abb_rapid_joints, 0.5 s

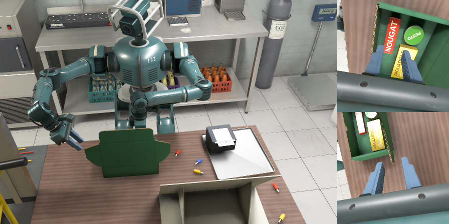R joints 106 35 -97 47 129 -94 -75, 593 -239 236, -2 52 -85, 100 2 -1, 32. L joints 94 13 -85 86 -86 96 -15, 460 1 133, 0 0 -100, 100 3 0, 32. Torso joints 368. Base. Camera 1486 67 1132, -77 4 -64, 6 100 0
T_ROB_R: MoveAbsJ [106.2,34.8,-96.8,47.0,129.1,-94.1,-74.9], vmax, fine, tool0;
T_ROB_R: g_MoveTo 31.6;
T_ROB_L: MoveAbsJ [94.1,13.3,-84.8,86.1,-86.3,96.3,-15.1], vmax, fine, tool0;
T_ROB_L: g_MoveTo 32.5;
Set_torso [367.7];
Set_base [0.0,0.0,0.0];

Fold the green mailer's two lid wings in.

T_ROB_R: MoveAbsJ [106.1,34.8,-96.8,46.9,129.1,-94.1,-75.0], vmax, fine, tool0;
T_ROB_L: MoveAbsJ [104.1,22.4,-83.4,80.2,-76.9,103.0,-28.0], vmax, fine, tool0;
Set_base [-0.2,0.0,0.0];
